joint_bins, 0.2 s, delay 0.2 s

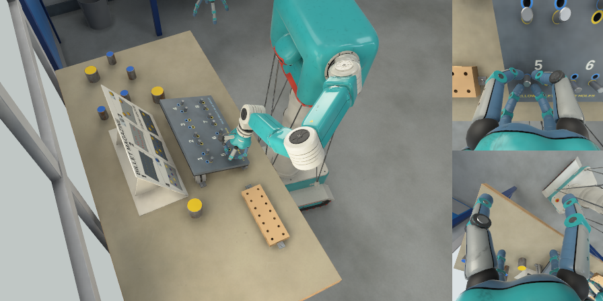R joints 58 101 -57 130 100 -81 -45, 322 -399 215, 0 0 -100, 0 100 0, 126, tips 0 -73 123, 72 0 123, 0 72 123, -72 0 123. L joints 78 65 -100 128 -129 66 57, 404 261 81, 35 6 -94, 77 -58 25, 22, tips 0 18 123, 18 0 123, 0 -18 123, -17 0 123. Torso joints 512. Base. Camera 625 998 1303, -14 -52 -84, -97 26 0

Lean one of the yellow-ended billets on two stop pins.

128 128 128 128 128 128 128 255 128 128 128 128 128 128 128 128 128 128 128 128 137 134 130 138 137 133 128 45 128 128 128 128 128 128 128 128 128 128 128 128 128 128 128 128
